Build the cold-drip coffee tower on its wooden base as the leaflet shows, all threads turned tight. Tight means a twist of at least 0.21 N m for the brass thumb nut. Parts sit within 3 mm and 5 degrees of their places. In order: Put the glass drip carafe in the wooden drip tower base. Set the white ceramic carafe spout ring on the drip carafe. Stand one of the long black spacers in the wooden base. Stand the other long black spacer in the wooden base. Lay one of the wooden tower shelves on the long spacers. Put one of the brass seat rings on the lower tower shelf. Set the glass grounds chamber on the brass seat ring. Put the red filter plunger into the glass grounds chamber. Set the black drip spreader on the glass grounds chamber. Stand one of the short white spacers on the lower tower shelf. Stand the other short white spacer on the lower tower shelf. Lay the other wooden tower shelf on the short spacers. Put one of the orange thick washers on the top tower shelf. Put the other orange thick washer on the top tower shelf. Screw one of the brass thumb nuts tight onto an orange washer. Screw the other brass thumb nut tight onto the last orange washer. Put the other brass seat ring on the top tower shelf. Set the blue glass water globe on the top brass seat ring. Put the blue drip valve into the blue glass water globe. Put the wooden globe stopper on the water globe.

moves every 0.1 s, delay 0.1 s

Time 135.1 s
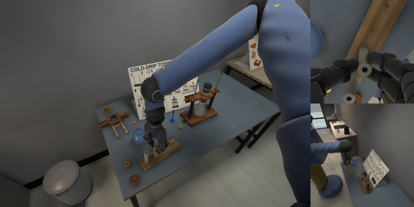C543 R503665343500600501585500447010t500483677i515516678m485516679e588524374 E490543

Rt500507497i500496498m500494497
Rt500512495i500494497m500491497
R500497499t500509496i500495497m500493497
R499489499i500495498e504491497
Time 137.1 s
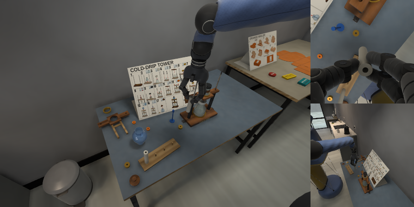C543 R552616388499600500585500447008t500485676i515515678m485516678e643499338 E490543

R538469535e513494485
R538469535e509494488
R538469535e506494491
R538469535e502493494
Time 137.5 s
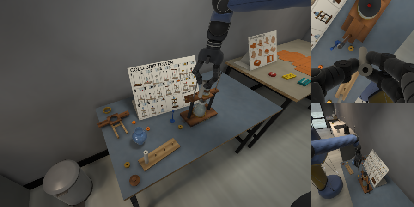C543 R569602404499600500585500447008t500485676i515515678m485516678e648496332 E490543

R539469535e499492496
R538469535e496492498
R537469535e491489501
R535471533e484479501
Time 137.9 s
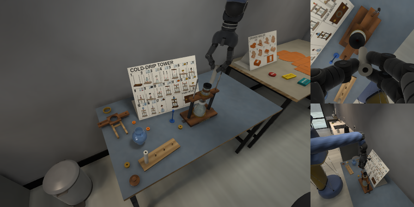C543 R586590419499600499585500447008t500485676i515515678m485516678e647491330 E490543

R530474529e482479502
R522480521e486489504
R514487513501501499500e492497505
R506493506
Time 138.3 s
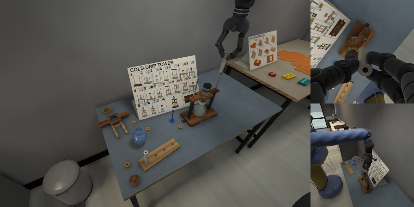C543 R597581429499600500585500447008t500485676i515515678m485516678e642485330 E490543

R501497501t500507497i500494498m500493498
R499498499
hold
Rm500493497
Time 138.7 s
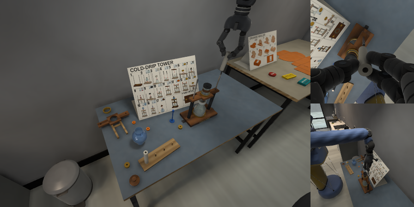C543 R597581430500600500585500447008t500485676i515515678m485516679e641485330 E490543

hold
R500500500500500499500
R501501504499500498500
R502503505498500498500
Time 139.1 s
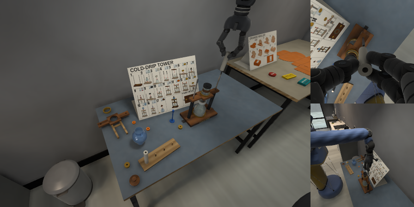C543 R598582431501600500585499447008t500485676i515515678m485516678e640485331 E490543

R501504504
R501503502
hold
hold
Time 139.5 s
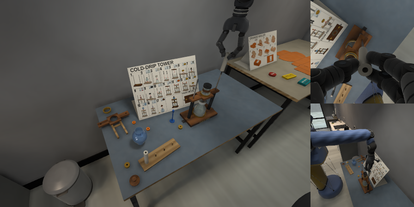C543 R599584432502600498585497447008t500485676i515515678m485516678e638485333 E490543

hold
hold
hold
hold
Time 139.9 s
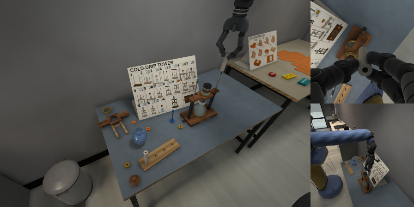C543 R599583432502600498585497447008t500485676i515515678m485516678e638485333 E490543

hold
R499499498
R499501498
R499502499
R499503499
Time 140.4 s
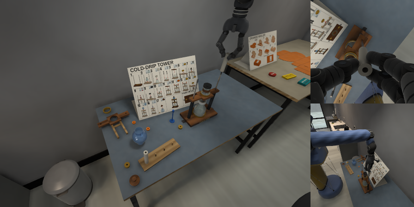C543 R599584432502600498585497447008t500485676i515515678m485516678e638486333 E490543

R499503498
hold
hold
R499498499
R499498499
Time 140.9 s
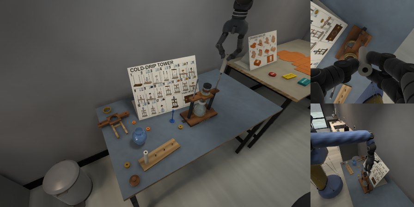C543 R599586432502600498585497447008t500485676i515515678m485516678e639486333 E490543

R499500499
R499508498
R499518498
R500530498
R500539499e503519510
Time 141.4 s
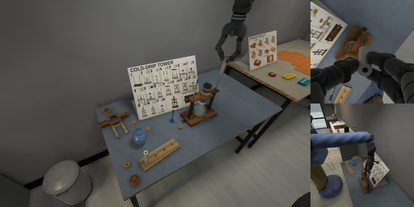C543 R599592432502600498585497447008t500485676i515515678m485516678e641490335 E490543

R499543498500500500500
R499541498t500509497i500493497m500492497
R500535498t500510496i500492497m500491497
R499527498t500511496
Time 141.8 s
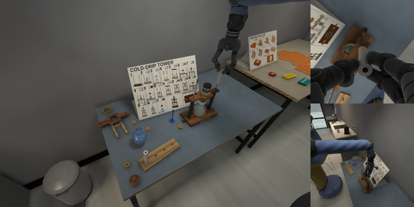C543 R599610432502600498585497447008t500485676i515515678m485516678e642498338 E490543

R499518498
R499511498t500509496i500493497m500492497
R499505498t500507497i500494497m500493497
hold
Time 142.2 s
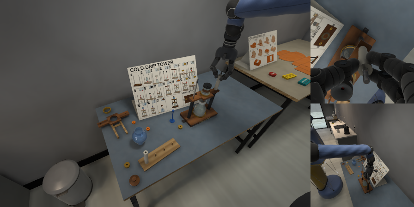C543 R599618432502600498585497447008t500485676i515515678m485516678e643502339 E490543

Ri500494498
hold
Rt500506498i500496499m500495499
Rt500502499i500499499m500498499
Rt500499500i500501500m500501500
Rt500498500i500502500m500502500
Rt500497500i500503500m500503500
Rt500496500i500504500m500504500
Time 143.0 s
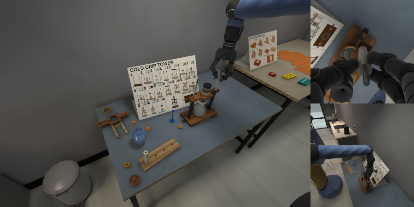C543 R599619432502600498585497447012t500482677i515517678m485517678e643502339 E490543

Rt500491500i500510500m500508500
Ri500507500
hold
hold
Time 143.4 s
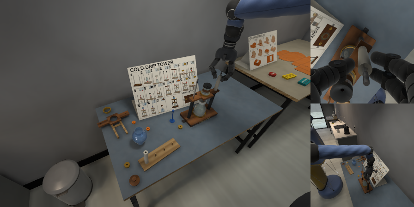C543 R599619432502600498585497447028t500474677i515525678m485524678e643502339 E490543

hold
hold
R500496499
R499489499
R499480499e495491500
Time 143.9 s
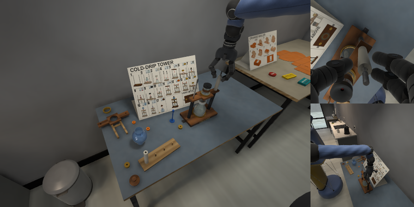C543 R599617432502600498585497447029t500473677i515525678m485526678e643501339 E490543

R498467498
R496457496
R492456492
R487461488
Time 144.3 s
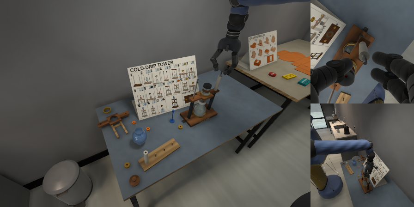C543 R597601431502600499585498447030t500473677i515525678m485526678e642494335 E490543

R481470482
R474478477e499489493
R466488469e501493494
R459497463500500501500e503498495
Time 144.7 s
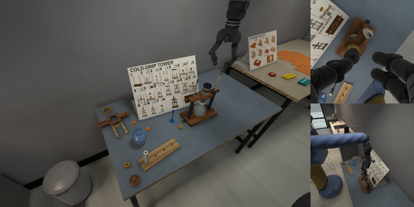C543 R587592421502600499585497447030t500473677i515525678m485526678e643488331 E490543

R457507460e504502498
R456513459
R456518459
R456522460
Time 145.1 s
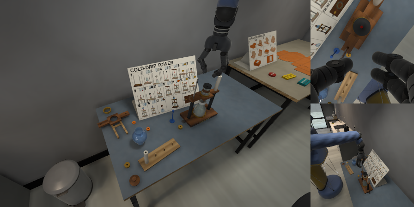C543 R568597404502600500585498447030t500473677i515525678m485526678e643489331 E490543

R457524460e494507510
R457526461e491506512
R457527461e489509516
R458529462e486511519
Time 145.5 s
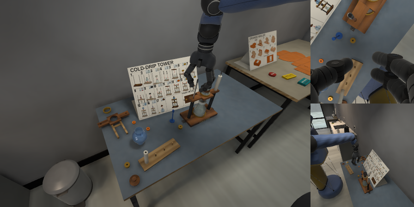C543 R550609388502600499585498447030t500473677i515525678m485526678e638490337 E490543

R459530462e483511520
R459530462e479511522
R459530462500500501500e476511524
R458530462e472512526
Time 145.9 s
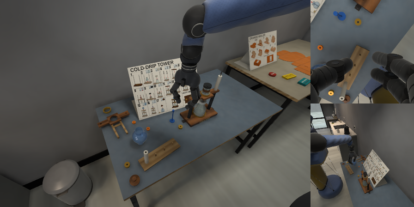C543 R533622371502600500585498447030t500473677i515525678m485526678e627493347 E490543

R459530462e467513527
R459530462e463516528
R459530462e459516528
R459530462e455519528
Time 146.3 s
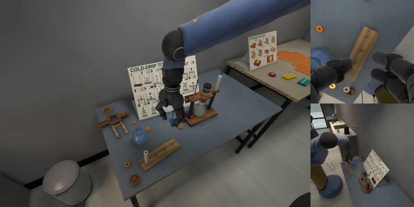C543 R516636355502600500585498447030t500473677i515525678m485526678e609498359 E490543

R459530462e452521527
R460530462500499501500e448520524
R463527465
R467523469500500501500
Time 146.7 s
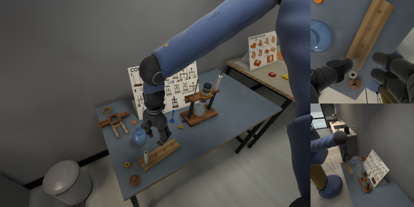C543 R499649340502600500585498447030t500473677i515525678m485526678e584505370 E490543

R476517476
R485511484500500501500
R493505492
hold
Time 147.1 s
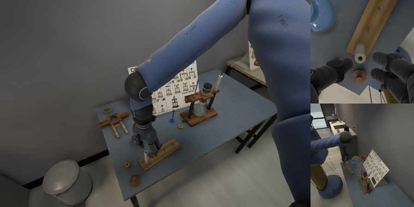C543 R492654333501600500585499447030t500473677i515525678m485526678e573511373 E490543

R499499499
hold
R498500500
R497506502
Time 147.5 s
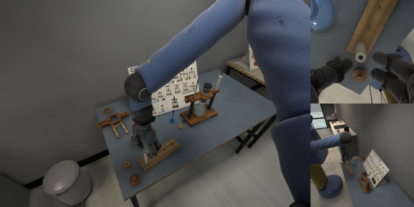C543 R492655333501600500585499447030t500473677i515525678m485526678e573511373 E490543

R497512503
R497517503e498514505
R498518501501500501500e496515504
R498516499
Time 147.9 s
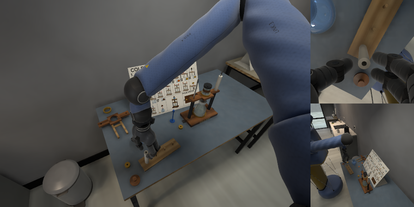C543 R491662334500600500585500447030t500473677i515525678m485526678e570517375 E490543

R500513498
R500507499
hold
hold
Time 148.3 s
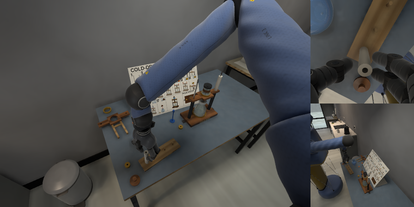C543 R491666334500600500585500447030t500473677i515525678m485526678e570520376 E490543

hold
Rt500505500i500496501m500494500
hold
Rt500505500m500494500
Rt500505500i500494500m500494500
Rt500505500i500494500m500494500
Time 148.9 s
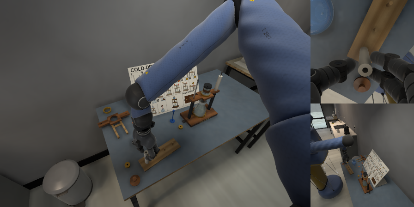C543 R491666334500600500585500447019t500479677i515521679m485519678e570520376 E490543

Rt500505500i500494500m500494500
Rt500505500i500494500m500494500
Rt500501500i500494500m500499500
Rt500503499i500497499m500497499
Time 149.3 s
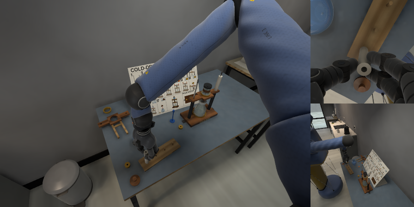C543 R491665334500600500585500447010t500482677i515515679m485515679e570520376 E490543

Rt500507497i500495497m500494497
Rt500510496i500494497m500492497
hold
R499493499
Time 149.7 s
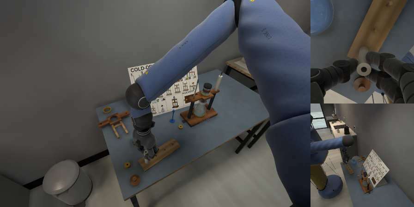C543 R491666334500600500585500447008t500483677i515515678m485514678e570520376 E490543

R499483499
R501476501
R504473504500500499500
R510470511e526476490
